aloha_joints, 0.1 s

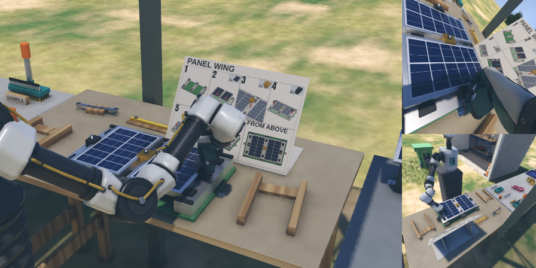R joints 38 35 79 59 -91 -45, 554 -394 72, 0 0 -100, 71 70 0, 2, tips 18 34 105, 18 58 107, 7 43 73, -10 40 65, -21 39 59. Torso joints 340. Base. Camera -528 -885 811, 80 38 -47, 44 -90 2
[0.657, 0.605, 1.380, 1.034, -1.585, -0.781, 0.02, 0.018, 0.034, 0.105, 0.018, 0.058, 0.107, 0.007, 0.043, 0.073, -0.010, 0.040, 0.065, -0.021, 0.039, 0.059, 0.340, 0.000, 0.000, 0.000]

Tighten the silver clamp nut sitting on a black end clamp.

[0.543, 0.602, 1.549, 0.865, -1.472, -0.406, 0.00, 0.018, 0.038, 0.103, 0.019, 0.051, 0.104, 0.007, 0.043, 0.070, -0.010, 0.040, 0.062, -0.021, 0.039, 0.056, 0.340, 0.000, 0.000, 0.000]
